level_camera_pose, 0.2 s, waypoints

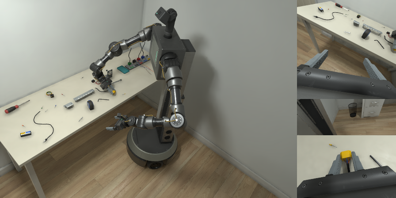R -155 1365 1547, 70 65 -31, -41 0 -91, 31. L -114 1284 1111, -75 55 36, 41 -3 91, 110. Base. Camera 1404, 8 67 74, 99 -12 0
R461841637570565469459500409031 L471821528425555536541497591110 B500500500

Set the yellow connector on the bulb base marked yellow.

R459832641567568472463498407022
